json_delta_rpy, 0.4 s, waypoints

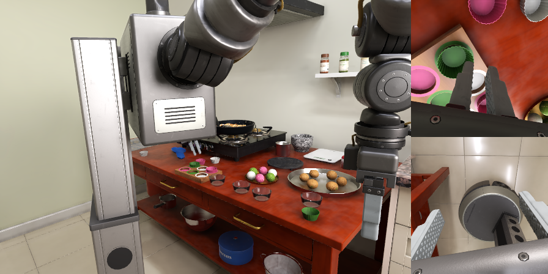R 280 -462 224, 1 1 -100, -82 -57 -1, 92. L 303 491 91, 28 -9 -95, 90 -32 30, 16. Base. Camera -104 -727 451, 34 91 -21, 93 -36 -4

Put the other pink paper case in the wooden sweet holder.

{"right": {"position": {"x": 0.3, "y": 0.0, "z": -0.1}}, "left": {"position": {"x": -5.1, "y": 65.6, "z": -22.4}, "rotation": {"roll": -1.3, "pitch": -2.5, "yaw": 16.6}}, "base": {"forward": -0.1, "left": 0.0, "turn_left": 0.0}}
